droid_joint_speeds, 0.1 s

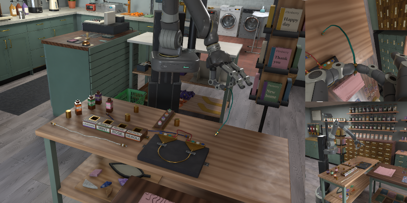R joints 28 16 48 122 -4 20 -31, 589 205 301, 41 34 -85, 65 55 53, 3, tips 0 -15 158, 30 95 176, 0 11 161, -30 95 176. Torso joints 858. Base. Camera 1697 -201 746, -90 6 -42, 5 100 5

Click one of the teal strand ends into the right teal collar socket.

[0.47, 0.35, 0.20, 0.23, 0.00, -0.30, -0.49, 1.00, 0.000, 0.000, 0.000, 0.000, 0.000, 0.000, 0.000, 0.000, 0.000, 0.000, 0.000, 0.000, 0.000, 0.000, 0.000, 0.00]
